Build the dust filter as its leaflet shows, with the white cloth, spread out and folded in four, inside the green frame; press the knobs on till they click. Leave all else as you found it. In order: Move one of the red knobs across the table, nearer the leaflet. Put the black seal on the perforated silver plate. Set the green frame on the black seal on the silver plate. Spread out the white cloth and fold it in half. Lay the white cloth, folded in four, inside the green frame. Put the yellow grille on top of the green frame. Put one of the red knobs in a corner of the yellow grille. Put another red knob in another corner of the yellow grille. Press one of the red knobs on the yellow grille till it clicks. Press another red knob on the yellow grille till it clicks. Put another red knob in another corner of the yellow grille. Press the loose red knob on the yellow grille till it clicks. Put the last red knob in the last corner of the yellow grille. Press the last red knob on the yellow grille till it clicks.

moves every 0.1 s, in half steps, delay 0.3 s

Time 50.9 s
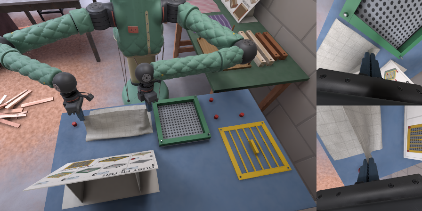C556 R405682349504596473516473405002e296635431 L488682363505596472555474421002e605629418

L500504506
hold
hold
hold
hold
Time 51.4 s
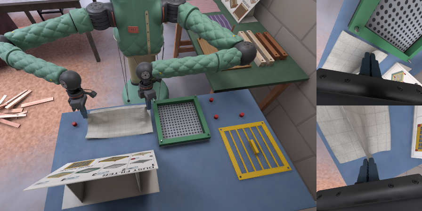C556 R405689356506594466515466407002e292638437 L487689369506594466550468420002e607633418

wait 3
R502502510498500501500 L499504509497502499500
R501510519494500500500 L499512518495504498500
R501522532490500498500 L496522532491508495500
R500530541488500497500 L494530542489508494500
R502534545487500499500 L489534546486510493500
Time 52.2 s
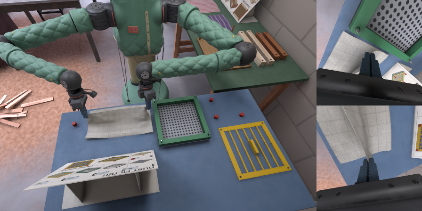C556 R405690357506594465515465408002e291638438 L487690371506593464549466420002e606633418

R501534543487500499500 L491534545489510494500
R503524533490500498500 L493526535491508495500
R502514525493500499512 L497518523494504496512
R502506514 L497508514496502500500
hold
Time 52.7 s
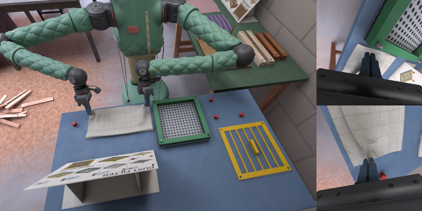C556 R405699367507589456515455412002e288640445 L485698380508589455541457420002e605636418

L501498502500500500500
R501496502 L503496501
R488494498 L508486503
R476486495 L514470503
R470466491 L514446498
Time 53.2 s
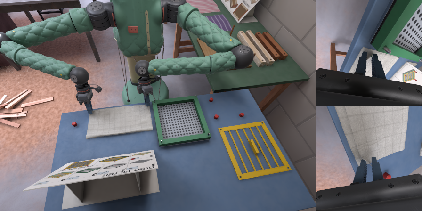C556 R405700369508588454514453413014e287641447 L484700383508588453539454420014e605637417

R475444487500504500536 L512428488500496500536
R497438488506518498500 L503430471505484502500
R522446491511536495500e530488437 L488446451512470503500
R542464497517556495500e552488402 L473470431519454505500
R554478505521572493500 L463488422523442508500e417506448
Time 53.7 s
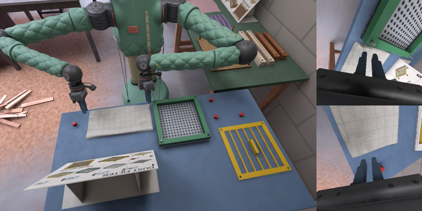C556 R399692366507589454512454412014e284639452 L487689381509588454541454421014e607631419

R559486512522578491500 L458498422524436510500
R563484517521580487500 L456492421523434512500
R564486518519580483500 L452496423521434515500
R567488515516580480500 L449498426520436516500
R575498514511574480500 L439504443518440516500
